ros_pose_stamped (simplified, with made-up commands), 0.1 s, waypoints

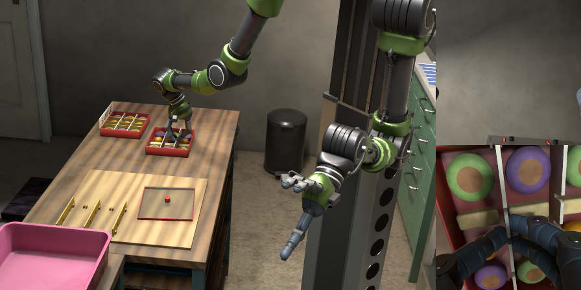R 110 -681 43, 6 -8 -99, 74 -67 10, 0, tips 0 -8 145, 12 7 146, -12 8 146. L 531 383 423, 94 34 0, 0 0 -100, 126, tips 0 75 145, 12 -74 147, -12 -74 147. Base. Camera 1175 1027 1023, -53 -72 -45, -81 58 3
right_pose: {position: {x: 0.1104, y: -0.6814, z: 0.0429}, orientation: {x: 0.913, y: 0.404, z: 0.011, w: 0.051}}
right_gripper: {position: 0.0000}
right_thumb: {thumb_x: 0.0000, thumb_y: -0.0078, thumb_z: 0.1448}
right_index: {index_x: 0.0115, index_y: 0.0073, index_z: 0.1461}
right_middle: {middle_x: -0.0115, middle_y: 0.0076, middle_z: 0.1462}
left_pose: {position: {x: 0.5305, y: 0.3825, z: 0.4229}, orientation: {x: -0.578, y: 0.404, z: -0.407, w: 0.580}}
left_gripper: {position: 0.1261}
left_thumb: {thumb_x: 0.0000, thumb_y: 0.0752, thumb_z: 0.1454}
left_index: {index_x: 0.0115, index_y: -0.0740, index_z: 0.1466}
left_middle: {middle_x: -0.0115, middle_y: -0.0740, middle_z: 0.1466}
base: {forward: 0.0000, left: 0.0000, turn_left: 0.000}

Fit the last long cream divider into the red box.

right_pose: {position: {x: 0.1099, y: -0.6812, z: 0.0405}, orientation: {x: 0.912, y: 0.407, z: 0.016, w: 0.046}}
right_thumb: {thumb_x: 0.0000, thumb_y: 0.0012, thumb_z: 0.1409}
right_index: {index_x: 0.0115, index_y: -0.0001, index_z: 0.1432}
right_middle: {middle_x: -0.0115, middle_y: -0.0012, middle_z: 0.1423}
left_pose: {position: {x: 0.5307, y: 0.3835, z: 0.4225}, orientation: {x: -0.578, y: 0.408, z: -0.405, w: 0.579}}
left_index: {index_x: 0.0115, index_y: -0.0741, index_z: 0.1465}
left_middle: {middle_x: -0.0115, middle_y: -0.0741, middle_z: 0.1465}
base: {forward: 0.0001, left: -0.0001, turn_left: 0.001}
